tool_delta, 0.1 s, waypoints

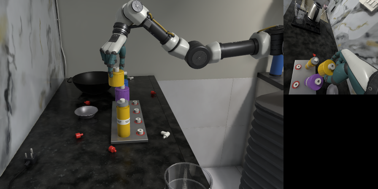R -96 249 851, -1 100 0, -46 0 -89, 34, tips 15 14 124, 15 81 125, 7 45 63, -10 42 56, -22 41 51. Base. Camera 503, 0 37 93, 100 0 0

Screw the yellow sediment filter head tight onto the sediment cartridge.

R500499500501501500484t501515498i501485498m500500500r500500500l500500500 B512546477
